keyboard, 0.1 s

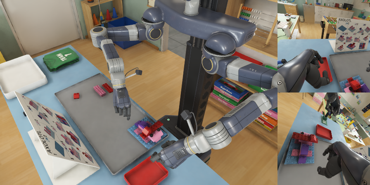R -88 754 691, 0 100 0, 22 0 -98, 26, tips 14 18 124, 15 75 125, 7 43 74, -10 40 66, -21 40 59. L 46 699 449, -40 73 56, 74 -10 66, 15, tips 17 -26 107, 17 -67 108, 6 -44 74, -10 -40 66, -22 -39 59. Base. Camera 1649, -3 67 74, 100 4 0

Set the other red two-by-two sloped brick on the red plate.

R> a14 w11 e4 x1
